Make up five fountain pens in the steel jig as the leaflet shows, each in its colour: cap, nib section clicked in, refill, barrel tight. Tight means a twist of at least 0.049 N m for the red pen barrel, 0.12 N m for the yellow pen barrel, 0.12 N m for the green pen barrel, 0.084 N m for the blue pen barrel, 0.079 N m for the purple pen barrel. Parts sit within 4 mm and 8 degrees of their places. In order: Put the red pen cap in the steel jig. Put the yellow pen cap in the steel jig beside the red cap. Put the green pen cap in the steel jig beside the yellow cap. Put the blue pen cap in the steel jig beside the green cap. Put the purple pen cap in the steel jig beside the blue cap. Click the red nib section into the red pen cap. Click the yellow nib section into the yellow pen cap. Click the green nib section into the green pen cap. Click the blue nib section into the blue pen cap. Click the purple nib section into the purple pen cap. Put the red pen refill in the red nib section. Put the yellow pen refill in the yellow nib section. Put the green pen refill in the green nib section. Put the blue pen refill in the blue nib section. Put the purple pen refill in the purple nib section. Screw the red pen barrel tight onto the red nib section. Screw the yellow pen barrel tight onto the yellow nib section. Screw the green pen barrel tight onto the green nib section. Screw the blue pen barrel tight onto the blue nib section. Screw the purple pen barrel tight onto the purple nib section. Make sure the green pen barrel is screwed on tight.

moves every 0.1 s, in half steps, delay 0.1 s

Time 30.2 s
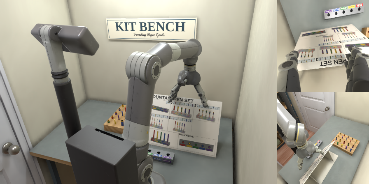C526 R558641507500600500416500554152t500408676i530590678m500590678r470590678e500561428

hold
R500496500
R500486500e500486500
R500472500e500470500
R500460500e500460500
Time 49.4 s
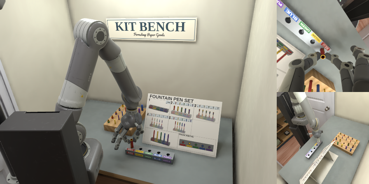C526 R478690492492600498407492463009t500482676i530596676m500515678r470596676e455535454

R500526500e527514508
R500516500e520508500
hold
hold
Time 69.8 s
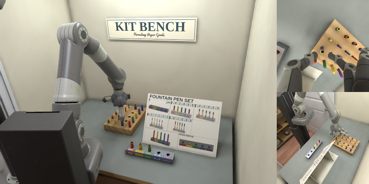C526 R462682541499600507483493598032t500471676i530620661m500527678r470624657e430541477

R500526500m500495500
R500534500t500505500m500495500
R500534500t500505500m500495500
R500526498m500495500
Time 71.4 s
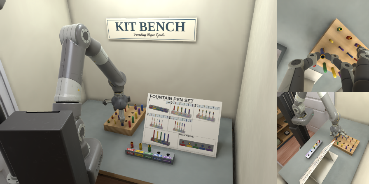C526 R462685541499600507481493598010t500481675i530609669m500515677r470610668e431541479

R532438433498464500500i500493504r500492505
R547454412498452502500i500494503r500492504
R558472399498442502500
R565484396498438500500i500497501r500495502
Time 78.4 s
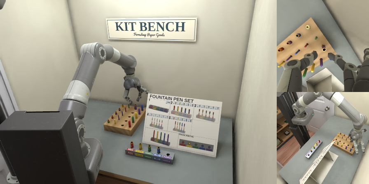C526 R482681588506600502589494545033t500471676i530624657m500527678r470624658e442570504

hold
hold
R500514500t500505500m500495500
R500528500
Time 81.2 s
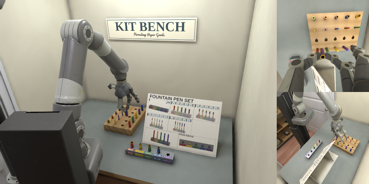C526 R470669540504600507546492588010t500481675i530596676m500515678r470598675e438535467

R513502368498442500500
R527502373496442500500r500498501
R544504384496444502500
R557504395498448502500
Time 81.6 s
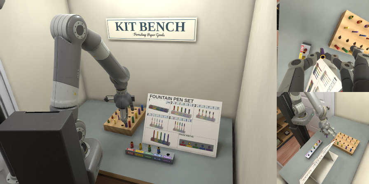C526 R472669511501600508503492600010t500481675i530595676m500515678r470596676e436528448

R576502403498454500500
R593502412498458500500
R606504423498464500500
R615506434498470498500
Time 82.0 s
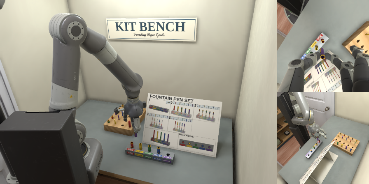C526 R487670490497600508467492594010t500481675i530595676m500515678r470595676e440527441

R620512446498482498500
R620522453
R607536465
R590546476498500498500
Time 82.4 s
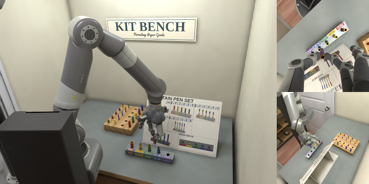C526 R513673477496600507453492588010t500481675i530595676m500515678r470595676e455532443

R557544487
R526536496500500498500
R506520499
R500506502
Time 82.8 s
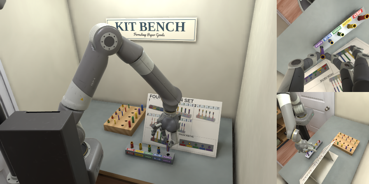C526 R527682473496600506453493588010t500481675i530595676m500515678r470595676e468539446

hold
hold
R498512500500508500500
R498522500498514500500
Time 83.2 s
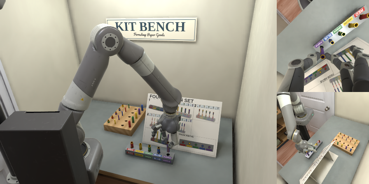C526 R527683473497600506453493588010t500481675i530595676m500515678r470595676e469539446

R500520500498510500500
R500510500
hold
hold
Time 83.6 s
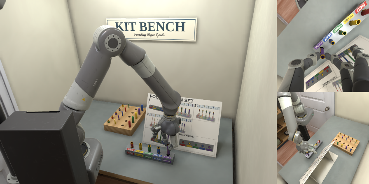C526 R527687473497600505459494591010t500481675i530595676m500515678r470595676e471541448

hold
R500502502
R500506502
R500508500
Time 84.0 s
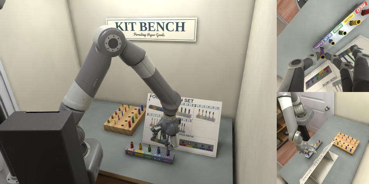C526 R527687473497600505459494591010t500481675i530595676m500515678r470595676e471541448

R500510500
R500516500
R500524500
R500528500
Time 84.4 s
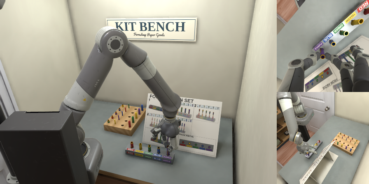C526 R527690474497600505459494591010t500481675i530595676m500515678r470595676e472542449

R500526500
R500516500
hold
hold
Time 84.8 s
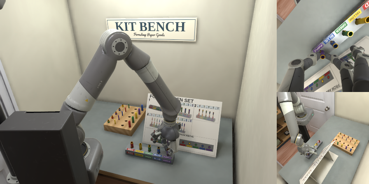C526 R527695474497600505459494591010t500481675i530595676m500515678r470595676e476545450

R500498500t500507497m500490496
Rt500502499m500497499
R500498500t500499500m500501500
R500494500t500498500m500502500
R500482500t500497500m500503500
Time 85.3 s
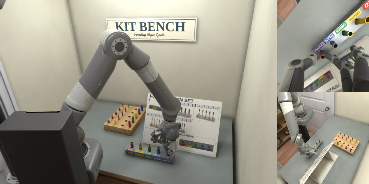C526 R527695474497600505459494591012t500481675i530595676m500516678r470595676e476545450

R496470500t500496500m500504500
R484460501t500493500i500515492m500507500r500514492
R468454507t500495500i500520488r500520488
R435462516i500520487m500504500r500520487
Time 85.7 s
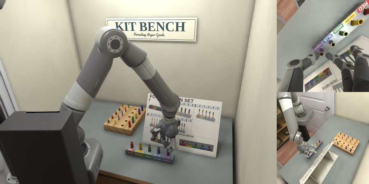C526 R525689474497600506459494591021t500476675i530598675m500521678r470598675e471541449

R404476526i500515489r500515489
R385488538i500511492m500501500r500511492
R378494547500502500500i500507495
R378496555500508500500i500503497r500503497
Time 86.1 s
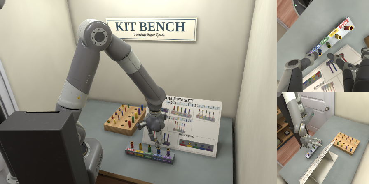C526 R506682479497600506459494591027t500473675i530621660m500524678r470621660e457534447

R385496560500518502500i500501499r500501499
R401498563500534502500i500503497
R415498562500548502500i500503497
R425498563500556502500i500504496
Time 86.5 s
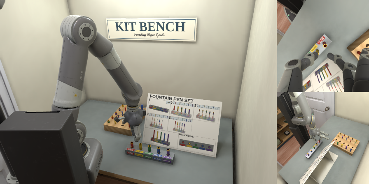C526 R481682492499600506473494596028t500473675i530622660m500525678r470625657e444530450

R435498562502560502500
R441498563502560502500
R445498565502562500500
R448498569500564500500
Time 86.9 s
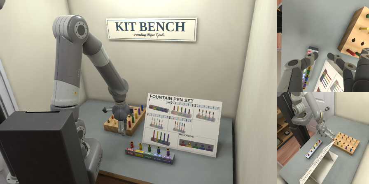C526 R466681506501600506518494598028t500473675i530622660m500525678r470625657e436530455

R450498573500566500500
R455498578502568500500
R455498588502572500500
R456498598502576500500
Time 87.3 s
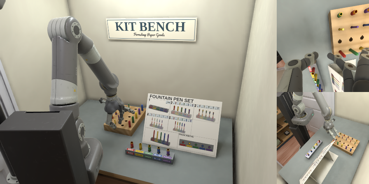C526 R455681522505600505564493577028t500473675i530622660m500525678r470625657e427533465

R459500612500578500500
R462502622500578500500
R470508619502566500500
R479514604502552500500
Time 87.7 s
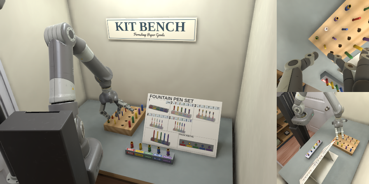C526 R447681546507600501596494527028t500473675i530622660m500525678r470625657e415542481

R488518571502534500500
R495520539502518500500
R499514514502508500500
hold
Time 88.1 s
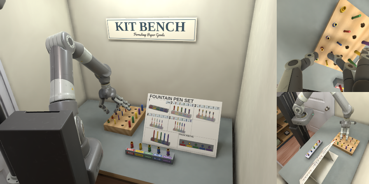C526 R443685563507600499600493499028t500473675i530622660m500525678r470625657e410553493

hold
hold
R500512500t500502500i500503497m500497500
R500526502t500504500m500495500
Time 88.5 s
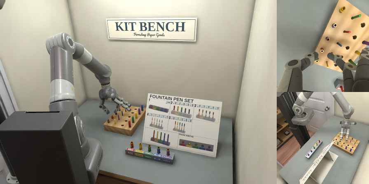C526 R443685563507600499600493498028t500473675i530622660m500525678r470625657e410554493

R500534502m500495500
R500534500t500504500m500495500
R502526498t500504500m500495500
R502514500502500500500t500504500m500495500
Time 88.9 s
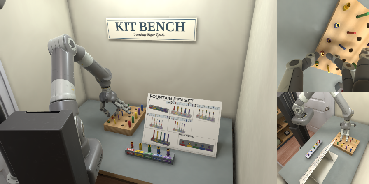C526 R443692564507600499600493498019t500477675i530621660m500519678r470625657e410557496

R500506500t500504500m500495500
Rt500504500m500495500
Rt500504501m500495500
Rt500499500m500498499
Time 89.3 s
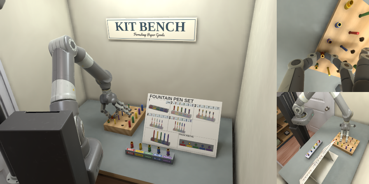C526 R443694564507600500600493498009t500481675i530621660m500514678r470625657e410558497

Rt500503499i500502498m500493497r500498502
R500498500t500506497i500499501m500488495r500493506
R500484500t500509496i500495504m500486494
R500468500i500493506r500492506
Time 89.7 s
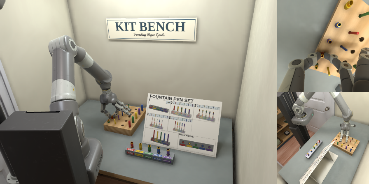C526 R443694564507600500600493498007t500482676i530620661m500512678r470624658e410558497

R500448500t500509497i500492506r500492506
R502434496500496500500t500509497i500493505r500492506
R509422483500480500500r500492505
R517420462498464500500i500499501r500492505
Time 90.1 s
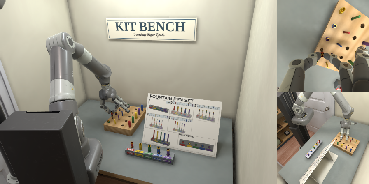C526 R443683563507600501600493499005t500483675i530609669m500511678r470612667e410552492

R536438429498448500500r500492505
R550464399498436500500r500492505
R556486385498428500500
R556502383498422500500
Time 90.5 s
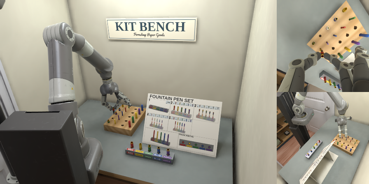C526 R451670549507600503593493536005t500483675i530608670m500511678r470603673e418539475

R554510387498424500500
R551508395498428500500
R550508399498432500500
R548508400498436500500
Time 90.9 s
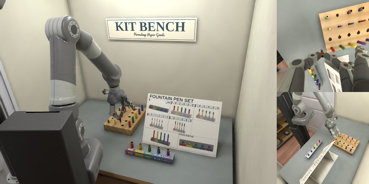C526 R462671524504600506558492581005t500483675i530608670m500511678r470599675e428531459

R548508402498438500500
R548510404498444500500
R546514408498452500500
R534516433500466500500
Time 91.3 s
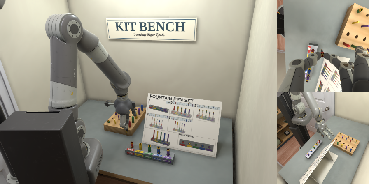C526 R473673502501600507514493599005t500483675i530608670m500511678r470599675e433528448

R519514460500480498500
R507508483498492498500
hold
R502500500
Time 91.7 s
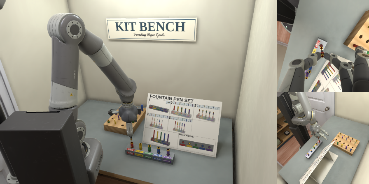C526 R478676492500600508497492600005t500483675i530608670m500511678r470599675e436528445

hold
Rt500511496m500484493r500501499
R500506502498500502500t500517493m500475488
R500514504496500502500t500518492m500474487r500500499
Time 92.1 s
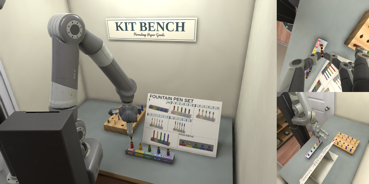C526 R478676492500600507497493600005t500483675i530608670m500511678r470599675e436528446

R502520502m500473486r500498501
R500522500r500496501
R498526498r500496502
R500530500
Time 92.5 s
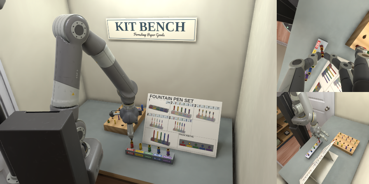C526 R478680492499600505497495600004t500484675i530608670m500511677r470598675e438529450

R500532500
R500530500
R500524500
R500518500
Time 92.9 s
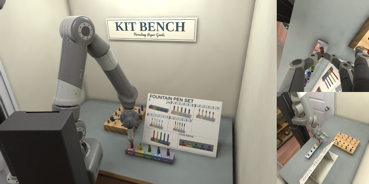C526 R478687492499600505497495600004t500484675i530608670m500511677r470595676e443532456

R500514500
R500514500
R500514500
hold
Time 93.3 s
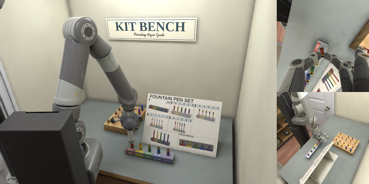C526 R478689492499600506497494600003t500484675i530608670m500511677r470595676e444533458

R500506498
R500500500
R500500500
hold
